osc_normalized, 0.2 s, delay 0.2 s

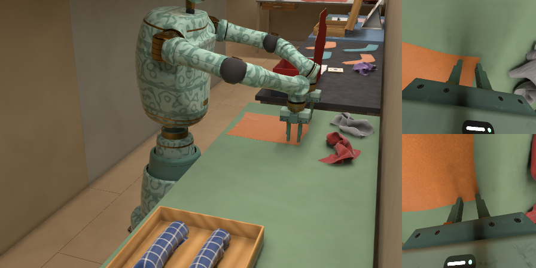R 572 -143 823, 0 0 -100, 100 0 0, 29. L 580 129 824, 0 0 -100, 100 -3 0, 30. Base. Camera 803 -1813 1512, -32 87 -38, 94 35 0

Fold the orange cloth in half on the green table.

[-0.001, 0.002, -0.023, 0.000, 0.000, 0.000, 0.47, 0.003, 0.002, -0.025, -0.013, 0.009, 0.001, 0.46, 0.000, 0.000, 0.000]
